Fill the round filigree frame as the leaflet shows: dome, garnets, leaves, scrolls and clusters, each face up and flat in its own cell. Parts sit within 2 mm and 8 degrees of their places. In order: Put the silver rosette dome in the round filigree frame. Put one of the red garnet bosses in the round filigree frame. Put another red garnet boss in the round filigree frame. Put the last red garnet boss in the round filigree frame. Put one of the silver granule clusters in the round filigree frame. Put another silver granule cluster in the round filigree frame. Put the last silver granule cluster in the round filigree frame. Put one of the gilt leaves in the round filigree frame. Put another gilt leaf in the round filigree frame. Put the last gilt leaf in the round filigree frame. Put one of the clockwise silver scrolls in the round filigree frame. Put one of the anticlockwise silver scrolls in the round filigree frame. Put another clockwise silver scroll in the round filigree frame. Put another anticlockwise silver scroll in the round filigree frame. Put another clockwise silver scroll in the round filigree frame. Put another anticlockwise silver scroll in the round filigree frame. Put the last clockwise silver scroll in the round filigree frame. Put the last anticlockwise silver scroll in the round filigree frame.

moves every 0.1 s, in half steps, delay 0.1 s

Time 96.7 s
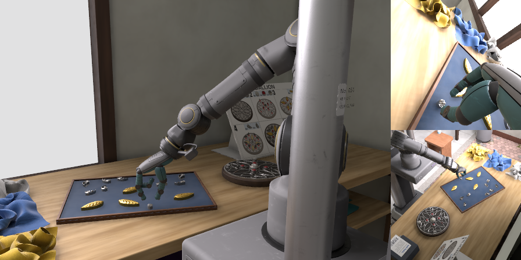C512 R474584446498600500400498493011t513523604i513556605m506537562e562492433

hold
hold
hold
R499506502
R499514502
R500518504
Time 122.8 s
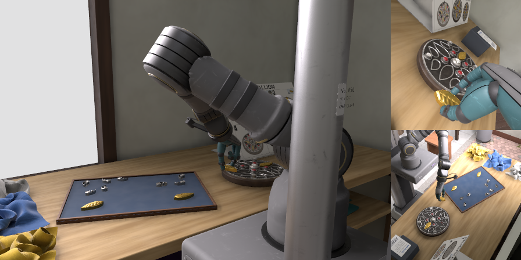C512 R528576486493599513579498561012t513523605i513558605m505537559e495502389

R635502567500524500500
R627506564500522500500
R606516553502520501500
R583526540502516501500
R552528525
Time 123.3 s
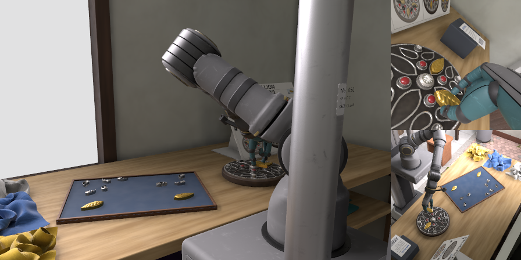C512 R551578498495599513588498548012t513523605i513558605m505537559e500501410

R529526514501506498500
hold
hold
R500504500
hold
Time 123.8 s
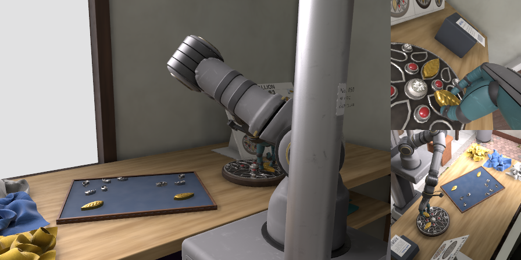C512 R556582500496599514589497545012t513523605i513558605m505537559e502504417

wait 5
R500500500
hold
Rt499504499m500500499
hold
hold
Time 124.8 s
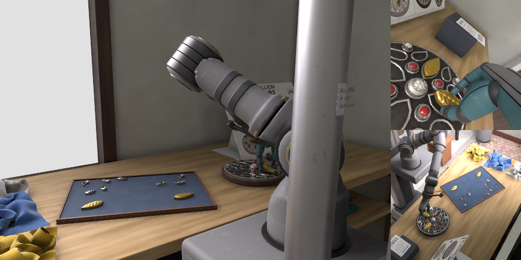C512 R556582500496599514589497545012t513523605i513558605m505537558e502504417

R500506500
R500512500499500502500
R500518500e496510505
R500518500
hold
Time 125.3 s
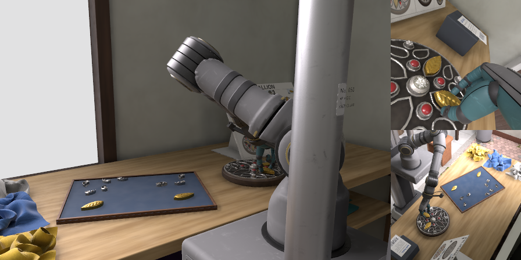C512 R556584500496599514589498545012t512523605i513558605m505537558e502504417

hold
hold
hold
Rt500502500i500498500
Rt500499500i500499500
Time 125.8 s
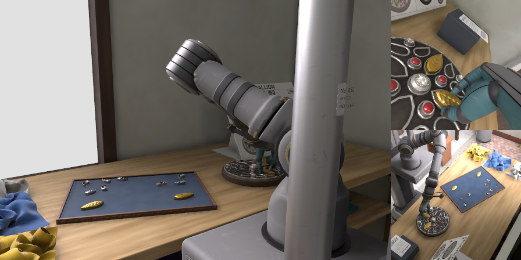C512 R556585500495599514589498545012t512523605i513558605m505537558e501505418

Ri500501500
Rt500498500i500502500
Rt500497500i500502500
Rt500496500i500503500
Rt500492500i500505500m500500502
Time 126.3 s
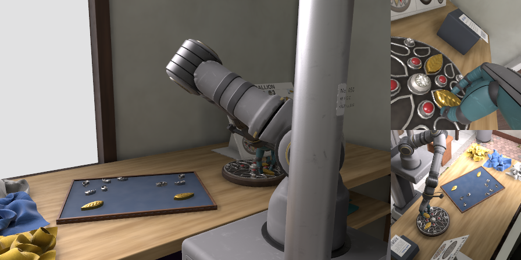C512 R556585500495599514589498545014t512522605i513560605m505537558e501505418

Rt500491500i500506500m500499503
Rt500491500i500506500m500500504
Rt499491500i499507500
R500498500t499491500
R500490500t498491500m500500501
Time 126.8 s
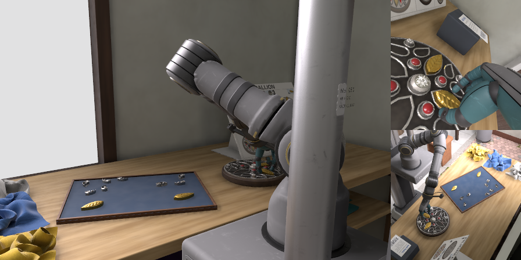C512 R556585500496599514589498545020t514518604i513565605m505537561e501505418

R494476498500496500500t498491501i500497500
R485462494500488500500
R467456487498478499500t500502500i501496500
R439460474498466499500t500505500i500498500
R415470464497456497500t500506500
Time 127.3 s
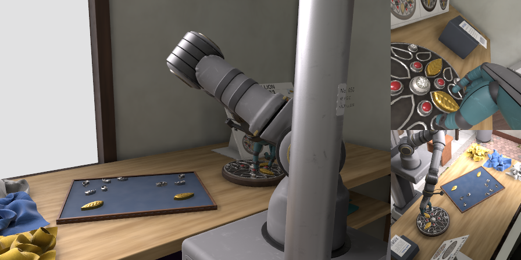C512 R553579499495599513586498551027t512511604i513564605m505537562e502502415

R398482455497450497500t500504500i500499500
R390492452497448497500
R386498450496448499500
R385500449496446499500
R383500449496446499500
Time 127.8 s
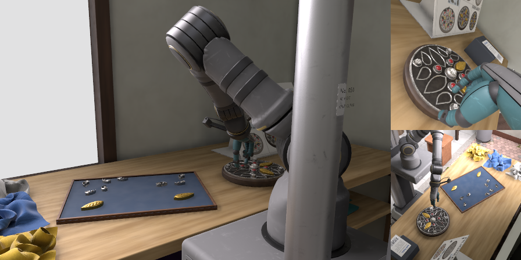C512 R534576490493599510566497575021t513516604i513563605m505537562e503493400

R383500449497446497500
R383500449497446497500
R383500449497446497500
R383500449497446497500
R383500449499446497500
